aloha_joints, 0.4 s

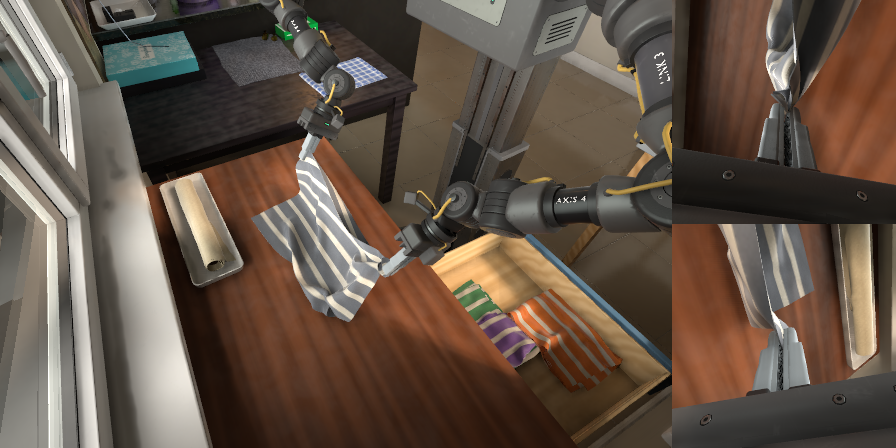R joints 58 35 -112 118 -17 -71 36, 449 -152 945, 61 12 -78, 79 -3 61, 2. L joints 64 54 -121 116 5 -47 12, 465 275 946, 59 -19 -78, -79 3 -61, 3. Torso joints 939. Camera 783 602 1606, -32 -57 -76, -86 51 -1
[1.113, 0.945, -2.118, 2.029, 0.080, -0.822, 0.215, 0.03, 1.017, 0.607, -1.948, 2.052, -0.288, -1.247, 0.622, 0.02, 0.939]

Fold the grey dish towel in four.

[0.929, 0.933, -2.149, 2.005, 0.407, -0.829, -0.046, 0.00, 1.138, 0.406, -2.553, 2.019, 0.568, -1.301, 0.341, 0.04, 0.939]
